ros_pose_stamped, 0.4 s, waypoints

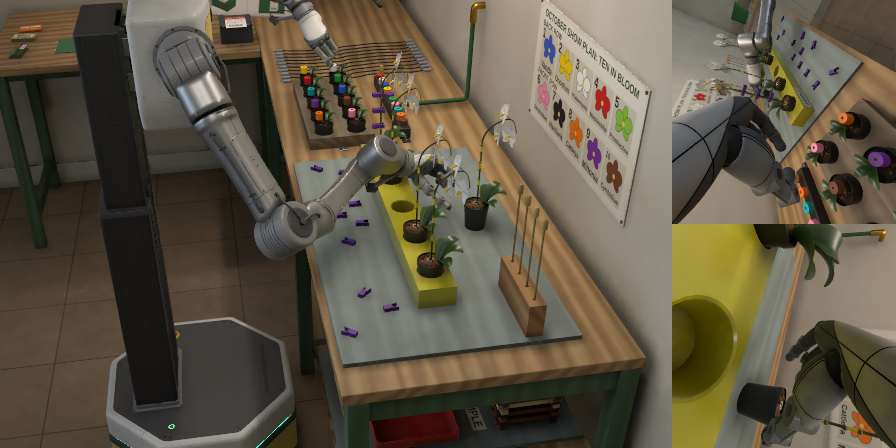R 672 -182 85, 68 -40 -62, 50 87 0, 63, tips 10 -3 134, 16 105 135, 7 47 81, -11 44 71. L 462 379 220, 50 4 -87, -8 100 0, 13, tips 16 -30 123, 18 -71 124, 7 -47 80, -11 -44 71. Base. Camera 133 -1901 1163, 12 83 -54, 99 -16 -2
right_pose: {position: {x: 0.6716, y: -0.1816, z: 0.0849}, orientation: {x: 0.232, y: 0.869, z: -0.115, w: 0.421}}
right_gripper: {position: 0.0627}
right_thumb: {thumb_x: 0.0098, thumb_y: -0.0030, thumb_z: 0.1339}
right_index: {index_x: 0.0161, index_y: 0.1053, index_z: 0.1355}
right_middle: {middle_x: 0.0070, middle_y: 0.0466, middle_z: 0.0807}
right_ring: {ring_x: -0.0109, ring_y: 0.0436, ring_z: 0.0711}
left_pose: {position: {x: 0.4621, y: 0.3793, z: 0.2201}, orientation: {x: -0.040, y: 0.965, z: 0.012, w: 0.258}}
left_gripper: {position: 0.0128}
left_thumb: {thumb_x: 0.0162, thumb_y: -0.0298, thumb_z: 0.1225}
left_index: {index_x: 0.0182, index_y: -0.0709, index_z: 0.1239}
left_middle: {middle_x: 0.0071, middle_y: -0.0467, middle_z: 0.0802}
left_ring: {ring_x: -0.0107, ring_y: -0.0436, ring_z: 0.0711}
base: {forward: 0.0000, left: 0.0000, turn_left: 0.000}

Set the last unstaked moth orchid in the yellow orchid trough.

right_pose: {position: {x: 0.6745, y: -0.1837, z: 0.0842}, orientation: {x: 0.232, y: 0.869, z: -0.115, w: 0.421}}
right_gripper: {position: 0.0602}
right_thumb: {thumb_x: 0.0098, thumb_y: 0.0000, thumb_z: 0.1339}
right_index: {index_x: 0.0161, index_y: 0.1023, index_z: 0.1355}
right_middle: {middle_x: 0.0069, middle_y: 0.0466, middle_z: 0.0808}
right_ring: {ring_x: -0.0109, ring_y: 0.0435, ring_z: 0.0715}
left_pose: {position: {x: 0.4625, y: 0.3785, z: 0.2200}, orientation: {x: -0.040, y: 0.965, z: 0.011, w: 0.258}}
left_gripper: {position: 0.0124}
left_thumb: {thumb_x: 0.0163, thumb_y: -0.0297, thumb_z: 0.1225}
left_middle: {middle_x: 0.0071, middle_y: -0.0463, middle_z: 0.0798}
left_ring: {ring_x: -0.0107, ring_y: -0.0437, ring_z: 0.0711}
base: {forward: 0.0000, left: 0.0001, turn_left: 0.000}
